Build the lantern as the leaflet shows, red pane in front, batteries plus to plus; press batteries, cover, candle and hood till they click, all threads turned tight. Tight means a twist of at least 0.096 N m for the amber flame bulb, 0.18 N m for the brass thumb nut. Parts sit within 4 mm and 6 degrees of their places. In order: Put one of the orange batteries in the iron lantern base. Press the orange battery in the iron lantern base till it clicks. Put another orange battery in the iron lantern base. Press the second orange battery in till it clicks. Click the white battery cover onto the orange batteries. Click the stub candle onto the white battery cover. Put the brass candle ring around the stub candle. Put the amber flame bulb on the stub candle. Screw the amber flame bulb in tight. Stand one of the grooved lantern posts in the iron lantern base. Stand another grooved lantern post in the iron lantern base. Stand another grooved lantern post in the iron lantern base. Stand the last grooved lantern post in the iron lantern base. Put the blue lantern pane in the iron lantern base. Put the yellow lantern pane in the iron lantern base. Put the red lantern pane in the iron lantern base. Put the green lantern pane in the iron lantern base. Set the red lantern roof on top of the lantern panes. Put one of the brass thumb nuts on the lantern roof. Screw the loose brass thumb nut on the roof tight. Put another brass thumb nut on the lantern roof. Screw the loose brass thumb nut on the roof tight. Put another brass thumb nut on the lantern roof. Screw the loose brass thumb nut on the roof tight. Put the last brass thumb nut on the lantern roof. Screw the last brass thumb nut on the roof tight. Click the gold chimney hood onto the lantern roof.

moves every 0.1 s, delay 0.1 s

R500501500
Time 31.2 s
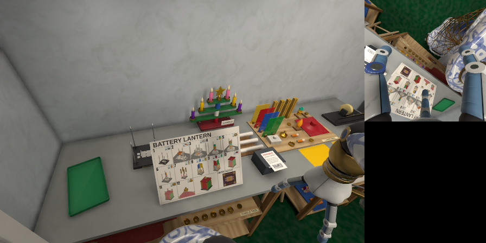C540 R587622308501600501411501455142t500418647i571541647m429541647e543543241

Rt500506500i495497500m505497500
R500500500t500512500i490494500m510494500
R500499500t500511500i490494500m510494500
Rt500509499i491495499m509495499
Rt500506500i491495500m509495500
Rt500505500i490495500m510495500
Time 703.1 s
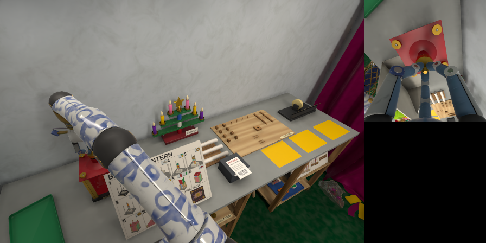C540 R402645376501600506539494592008t500488646i510505646m489506646e462579319

R500505499501500501500
R500506499
R501507499501500501500
R501509500
R501510499
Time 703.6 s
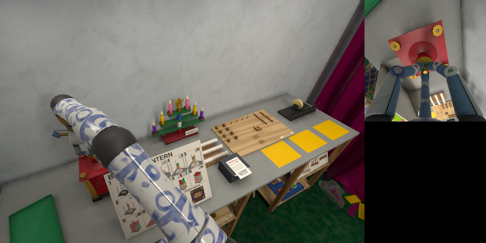C540 R402648376500600508539493592008t500488646i510505646m489506646e463577318

R500510499
R500510501i489495494
R500507501
R500509501t500509495i487494493m513492492
R500511501t500510495i486493492m514491491
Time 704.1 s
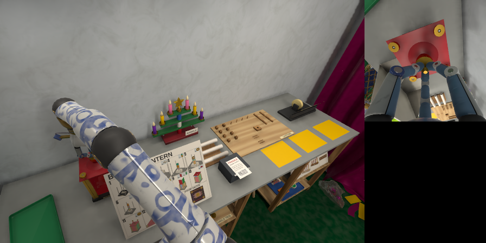C540 R402651376499600508539493592008t500488646i510506646m489506646e462578319

R500512501t500511494i484491489m516491490
hold
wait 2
R500506501t500519489i474485481m525486482
R500503501t500524485i469482474m530483476
R500502501t500517489i477487482m523487483
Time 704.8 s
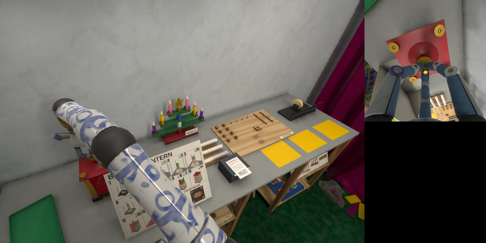C540 R402651376500600508539493592008t500488646i510505646m489506646e462578319

Rt500503497i493497494m507496495
Rt500493501i506504500m495503501
Rt500492502i508505501m493504502
Rt500491502i509506501m493505502
Rt500495501i505503501
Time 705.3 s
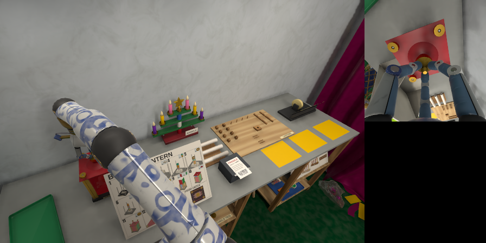C540 R402651376500600508539493592019t500482646i515508646m485508646e463578318

Rt500499500i501501500m499501500
R500499500
R500489500
R501477498t500501500
R505470490
